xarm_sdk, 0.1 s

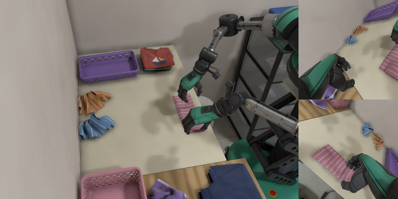R 529 -136 844, -22 -4 -97, 96 14 -23, 48, tips 15 16 124, 21 78 125, 4 79 125, -12 79 122, -28 81 110. L 604 109 925, 9 -4 -100, -93 35 -9, 36, tips 15 -22 124, 21 -72 125, 4 -72 125, -13 -73 122, -28 -75 109. Base. Camera 926 780 1772, -15 -70 -69, -98 20 0
right.set_servo_cartesian([529.1, -136.1, 844.0, -166.9, 0.1, 98.6])
right.set_gripper_position(426)
right.move_thumb(14.5, 15.5, 124.1)
right.move_index(21.5, 78.4, 124.9)
right.move_middle(3.8, 78.8, 125.2)
right.move_ring(-12.4, 78.8, 121.6)
right.move_little(-28.0, 80.8, 109.7)
left.set_servo_cartesian([603.6, 109.1, 925.4, -174.7, -0.2, -110.6])
left.set_gripper_position(315)
left.move_thumb(14.9, -21.5, 124.4)
left.move_index(20.9, -71.9, 125.3)
left.move_middle(4.4, -72.4, 125.3)
left.move_ring(-12.9, -73.0, 121.7)
left.move_little(-27.7, -75.0, 109.4)
base.move(0.0, 0.0, 0.0)

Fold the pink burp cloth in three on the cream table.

right.set_servo_cartesian([525.8, -133.8, 827.1, -166.4, -0.1, 98.6])
right.set_gripper_position(462)
right.move_thumb(14.6, 12.8, 124.1)
right.move_index(21.4, 80.5, 124.9)
right.move_middle(3.8, 80.5, 125.2)
right.move_ring(-12.4, 81.5, 121.6)
right.move_little(-27.0, 82.9, 109.7)
left.set_servo_cartesian([603.8, 109.2, 925.9, -174.7, -0.2, -110.6])
left.set_gripper_position(312)
left.move_thumb(14.9, -21.8, 124.5)
left.move_index(21.1, -71.1, 125.3)
left.move_middle(4.4, -72.9, 125.3)
left.move_ring(-12.9, -73.7, 121.7)
left.move_little(-27.6, -75.2, 109.4)
